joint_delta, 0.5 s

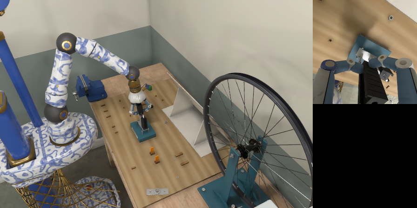R joints -34 24 -48 115 19 46 68, 467 -61 131, 4 -8 -100, -3 -100 8, 17, tips 0 -10 125, 19 6 132, -18 7 132. Torso joints 582. Base. Camera 127 -1099 1140, 29 69 -66, 90 -42 -4

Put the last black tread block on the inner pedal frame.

R496498499505498497503485t500496504i490498495m509498495 B500500500
